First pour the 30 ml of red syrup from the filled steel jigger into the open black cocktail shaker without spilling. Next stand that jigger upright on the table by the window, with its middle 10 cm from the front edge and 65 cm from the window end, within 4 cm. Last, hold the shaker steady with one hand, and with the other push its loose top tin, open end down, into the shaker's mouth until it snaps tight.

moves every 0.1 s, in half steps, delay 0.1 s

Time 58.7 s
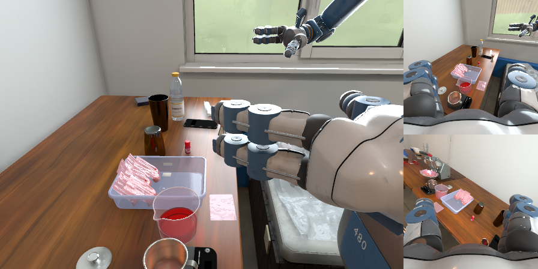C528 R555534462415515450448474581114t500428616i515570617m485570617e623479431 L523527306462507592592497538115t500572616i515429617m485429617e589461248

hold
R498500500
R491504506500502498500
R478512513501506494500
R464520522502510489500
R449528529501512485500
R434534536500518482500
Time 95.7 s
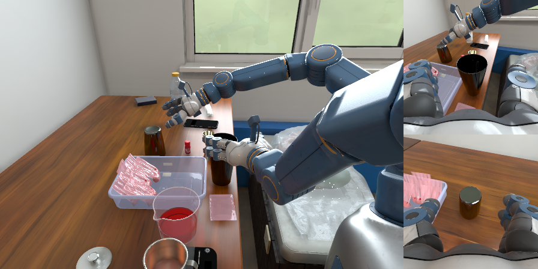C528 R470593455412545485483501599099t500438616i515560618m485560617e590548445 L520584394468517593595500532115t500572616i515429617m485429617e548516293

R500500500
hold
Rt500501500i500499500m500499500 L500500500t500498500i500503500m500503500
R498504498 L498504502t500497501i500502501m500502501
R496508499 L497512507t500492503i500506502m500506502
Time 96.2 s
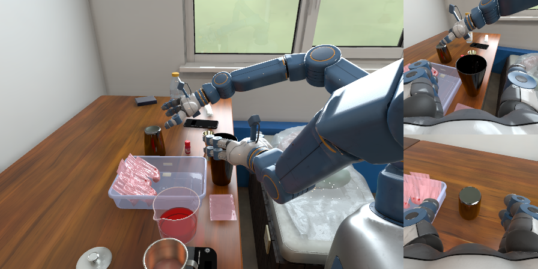C528 R470593455412545485483500599101t500437616i515561617m485561617e590548445 L521584394468517593595500533115t500572616i515430617m485430617e548516294

R489518498 L495522515502500502500t500498500i500501500m500501500
R483526497t500503500i500497500m500497500 L494532522t500494503i500505502m500505502
R476536495t500504501i500497501m500496501 L491544528504500501500t500502499i500499499m500499499
R473542495t500503500i500498500m500497500 L488550533506500501500t500498500i500501500m500501500
R470542494m500499500 L489552535504500501500t500503498i500499499m500499499
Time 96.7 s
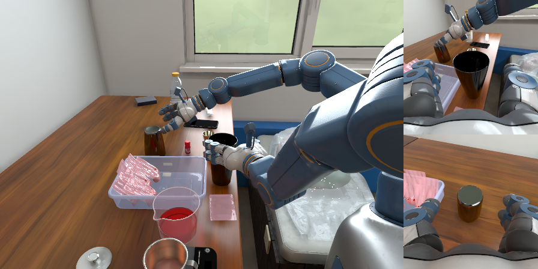C528 R466599454412545485483500599096t500440616i515559617m485559617e586553445 L519592399468515594595500532109t500566618i515434619m485434619e544523300

R473538495t500506501i500496501m500496501 L489550535504500501500t500499498i500502499m500502499e476558533
R475532495t500502500i500498500m500498500 L490544533505500503500t500498499i500502499m500502499
R476526495t500502500 L491536526t500497499i500503499m500503499
R483518497t500508500i500494500m500494500 L494524522t500496499i500503499m500503499
R489508498t500501500i500499500m500499500 L495514515502500500500i500504500m500504500
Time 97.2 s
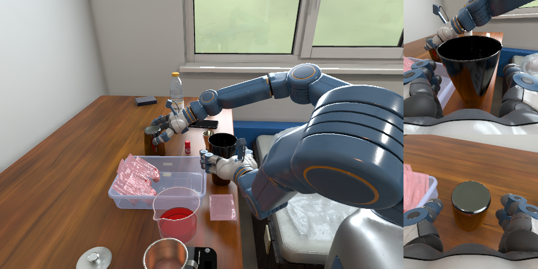C528 R458609453412545485483501599089t500444616i515556618m485555618e578562443 L516604408468511594595500532105t500565616i515437618m485437618e538538309

R493504497t500503500i500498500m500497500 L498506509t500495501
R496502499t500498500m500500499 L499502504t500499500
Li500501500m500501500
L500500502
Rt500502500i500498500m500497501 L500500500t500498500i500502500m500502500
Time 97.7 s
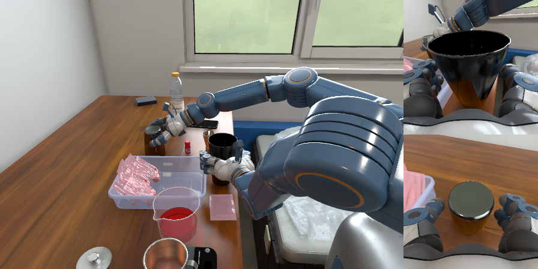C528 R456611453412545485483500599084t500447616i515554618m485553617e576564442 L515607410468510594595500532098t500561616i515440618m485440618e538541311

Rt500504500i500496500m500494501 Lt500495500i500504500m500504500
Li500504500m500504500
Rt500504500i500496500m500495500 Lt500495500i500504500m500504500
Rt500504500i500496500m500496500 Lt500495500i500504500m500504500
Rt500504500i500496500m500495500 Lt500495500i500504500m500504500
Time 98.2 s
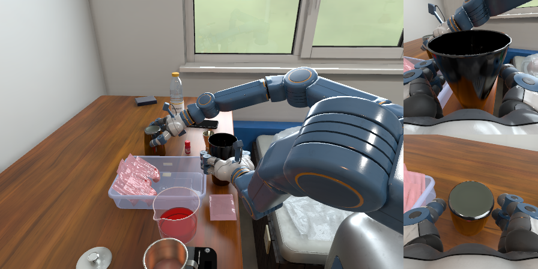C528 R456611453412545485483500599077t500450616i515550618m485548618e576564442 L515607410468510594595500532090t500557616i515444618m485444618e538541311

Rt500504500i500496500m500495500 Lt500495500i500504500m500504500
Rt500504500i500496500m500495500 Lt500495500i500504500m500504500
Rt500505500i500495500m500495500 Lt500495500i500505500m500505500
Rt500505500i500495500m500495500 Lt500495500i500505500m500505500
Rt500505500i500495500m500495500 Lt500501500i500505500m500505500
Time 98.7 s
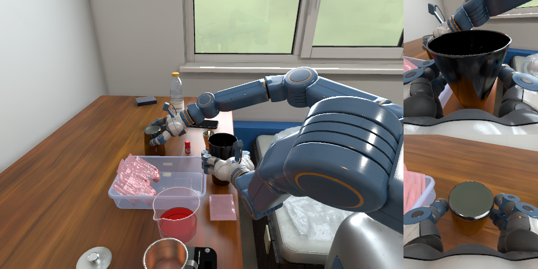C528 R456611453412545485483500599066t500455616i515545618m485542618e576564442 L515607410468510594595500532078t500550616i515449618m485449618e538541311

Rt500505500i500495500m500499500 Li500499500m500505500
Rt500500499i500495500 Li500499500m500505500
Ri500495500 Lt500499500i500501500m500500499
Ri500495500 Lt500491500i500506500m500504500
Rt500504499i500498499m500497499 Lt500484498i500512499m500509499
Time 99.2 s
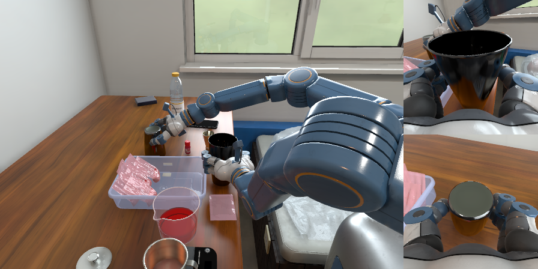C528 R456611453412545485483500599060t500457616i515539618m485541618e576564442 L515607410468510594595500532077t500551616i515450618m485454617e538541311

Rt500511498i500494498m500492498 Lt500480497i500515498m500514498
Rt500518496i500489497m500487497 Lt500482497
Rt500518496i500487497m500486497 Lt500481497i500517498m500516498
Rt500518495i500486496m500485496
hold
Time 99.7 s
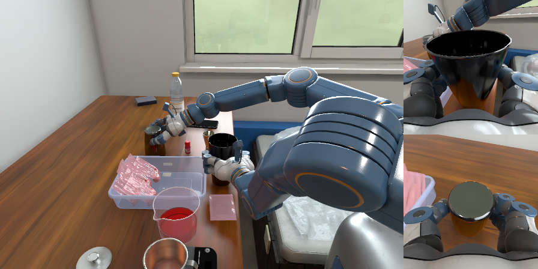C528 R456611453412545485483500599056t500460615i515538617m485540617e576564442 L515607410468510594595500532072t500548616i515452617m485454617e538541311

hold
hold
hold
hold
hold
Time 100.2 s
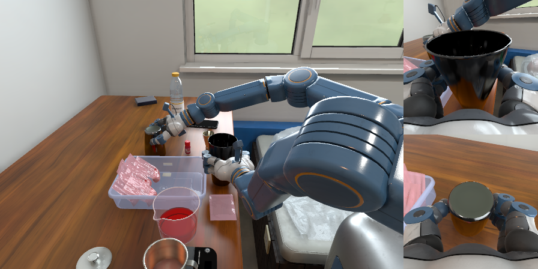C528 R456611453412545485483500599056t500460615i515538617m485540617e576564442 L515607410468510594595500532072t500548616i515452617m485455617e538541311

R502488500
R504478497
R507462495
R511446494
R518430488500498498500
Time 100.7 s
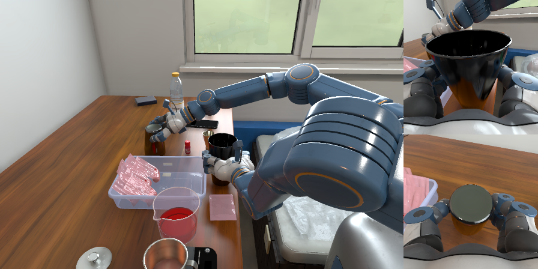C528 R457606452412545485483500599055t500460615i515537617m484539617e577560442 L515607410468510594595500532072t500548616i515452617m485455617e538541311

R527422480502494498500
R538422474501490496500
R547426468501486494500e540438498
R555432458502480491500e544442495
R564438453504476489500e545440491
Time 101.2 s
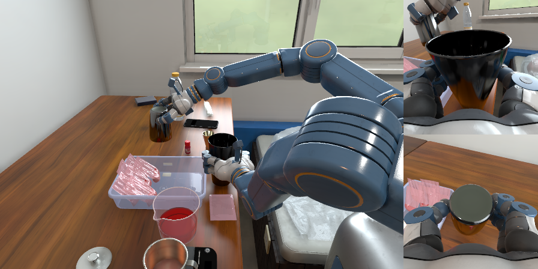C528 R465587446415548479477500597055t500460615i515537617m484539617e585542441 L515607410468510594595500532072t500548616i515452617m485455617e538541311

R569442449504474487500e547442489
R569444449504474487500
R571448449504474489500
R573452447504476491500
R575460444504480491500
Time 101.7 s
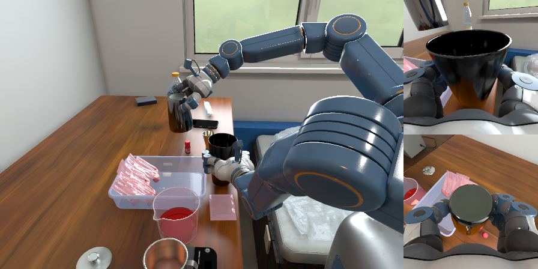C528 R484571433427558464456500590055t500460615i515537617m484539617e598526438 L515607410468510594595500532072t500548616i515452617m485455617e538541311

R576470444503484493500
R576480444501490496500
R573490447500494498500
R564502453500496500500i500486496m501485497e555474477
R551510461e546486485
